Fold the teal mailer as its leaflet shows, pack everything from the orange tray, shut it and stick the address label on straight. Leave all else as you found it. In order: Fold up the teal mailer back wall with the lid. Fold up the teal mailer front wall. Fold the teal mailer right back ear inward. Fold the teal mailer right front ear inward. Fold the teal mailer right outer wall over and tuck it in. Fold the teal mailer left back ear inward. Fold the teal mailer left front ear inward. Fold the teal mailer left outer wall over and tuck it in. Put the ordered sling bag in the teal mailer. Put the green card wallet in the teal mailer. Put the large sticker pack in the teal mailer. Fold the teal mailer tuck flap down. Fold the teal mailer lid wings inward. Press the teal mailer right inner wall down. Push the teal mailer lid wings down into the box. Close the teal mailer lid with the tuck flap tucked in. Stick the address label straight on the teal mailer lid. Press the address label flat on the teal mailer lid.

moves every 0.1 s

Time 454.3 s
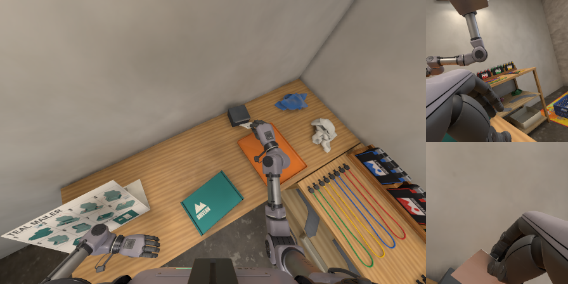C569 R553666336477569568478428566000t515541624i521552625m505552624r489550621l472549610e565652209 L435694189555577468417553484030t515476624i522431625m505430625r487430621l467429610e383603163 E500569

B461526501
B455530501
B449534500
B447536500
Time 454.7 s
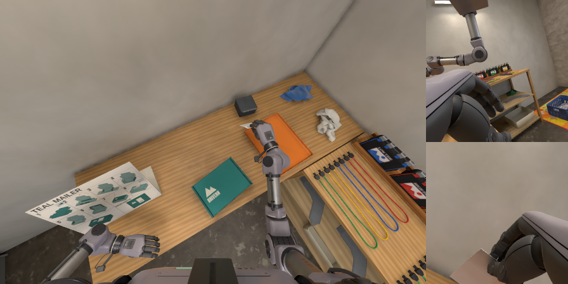C569 R552667333478569569479428566000t515541624i521552625m505552624r489550621l472549610e562654207 L431696188554577466416553486030t515476624i522431625m505430625r487430621l467429610e379605166 E500569

B445537501
B447535501
B449534501
B452532500
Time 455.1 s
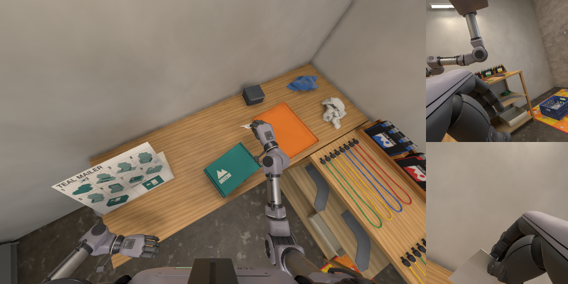C568 R550669338477569568478428566000t515541624i521552625m505552624r489550621l472549610e560655210 L432697192555577467417553484030t515476624i522431625m505430625r487430621l467429610e378606166 E500569

B457529500
B465524500
Rt500510496i499492497m500496498 B472519501
B482512501
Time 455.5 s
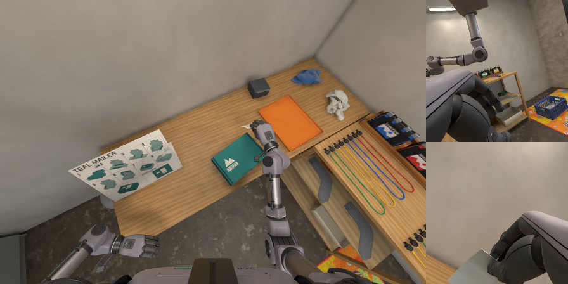C569 R550671335478569569479428566000t515541624i521552625m505552625r489550621l472549610e561657207 L431699189555577467416553485030t515476624i522431625m505430625r487430621l467429610e378609165 E500569

B491505500
R501499502
hold
hold
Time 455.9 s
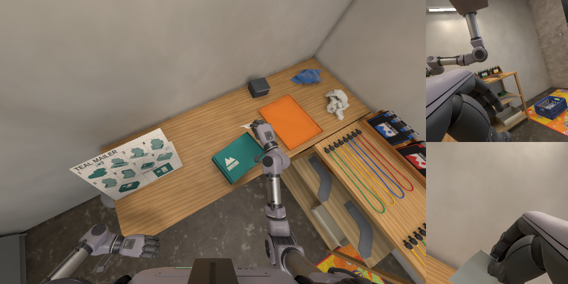C569 R552667338478569569478428566000t515541624i521552625m505552625r489550621l472549610e561653209 L433695192555577467417553485030t515476624i522431625m505430625r487430621l467429610e379604166 E500569

hold
hold
hold
R497502492500497500500
